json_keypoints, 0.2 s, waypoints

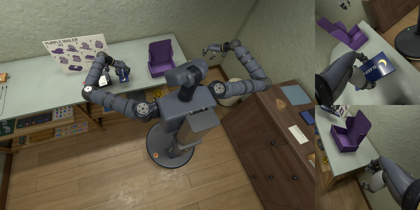R 422 -396 973, 14 10 -99, 81 56 17, 37, tips 15 21 124, 21 73 126, 4 73 125, -13 73 121, -28 75 109. L 543 278 872, 0 0 -100, 9 100 0, 69, tips 15 -5 124, 24 -89 126, 6 -90 125, -10 -43 56, -22 -42 51. Base. Camera -246 264 1810, 41 -16 -90, -32 -95 2
{"right": {"points": [405.3, -407.8, 1090.8, 398.5, -411.8, 967.7, 444.6, -379.9, 977.3], "thumb": [14.8, 21.1, 123.9], "index": [20.9, 72.9, 125.5], "middle": [4.1, 72.9, 125.4], "ring": [-12.6, 72.9, 121.3], "little": [-28.1, 75.2, 109.4]}, "left": {"points": [543.6, 277.5, 992.5, 547.3, 322.3, 872.6, 539.6, 233.4, 872.4], "thumb": [14.8, -5.4, 124.5], "index": [23.6, -89.4, 125.5], "middle": [6.3, -89.7, 125.0], "ring": [-9.9, -43.3, 55.6], "little": [-21.8, -41.7, 51.1]}, "base": [0.0, 0.0, 0.000]}

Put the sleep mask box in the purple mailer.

{"right": {"points": [405.5, -407.7, 1090.2, 398.1, -411.7, 967.2, 444.5, -379.7, 976.6], "thumb": [14.7, 21.2, 123.9], "index": [20.9, 73.0, 125.6], "middle": [4.1, 72.9, 125.5], "ring": [-12.8, 73.5, 121.3], "little": [-28.0, 75.4, 109.4]}, "left": {"points": [535.0, 244.4, 998.2, 532.5, 281.7, 878.2, 537.8, 207.1, 878.2], "thumb": [15.6, -21.4, 124.0], "index": [23.1, -80.4, 125.8], "middle": [6.2, -81.3, 124.3], "ring": [-10.0, -42.7, 55.8], "little": [-21.4, -41.7, 51.1]}, "base": [0.3, 0.0, 0.000]}
